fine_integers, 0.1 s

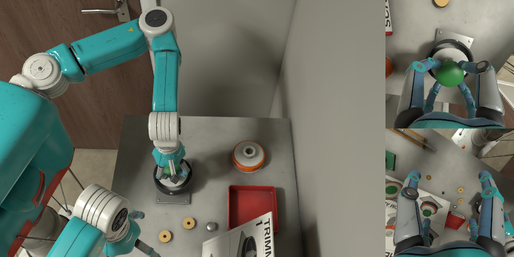R 418 -27 1030, 0 0 -100, 0 100 0, 126, tips 0 -73 123, 72 0 123, 0 72 123, -72 0 123. L 395 243 879, -1 0 -100, -21 -98 0, 46, tips 0 30 122, 30 0 122, 0 -30 122, -30 0 122. Camera 657 -174 1830, -22 49 -84, 93 36 -4
41840,-2683,103035,0,-31401,-14,12610,0,-7255,12322,7236,0,12328,0,7237,12328,-7236,0,12328,39526,24335,87915,31239,-3253,-127,4639,0,2968,12205,2985,0,12199,0,-3011,12208,-3003,0,12220

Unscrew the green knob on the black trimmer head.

41770,-2684,103056,-25,-31398,-15,12610,0,-7253,12323,7235,0,12329,0,7235,12329,-7235,0,12329,39475,24331,87964,31017,5221,-47,3158,0,283,10826,-724,0,10094,0,689,10108,697,0,10120
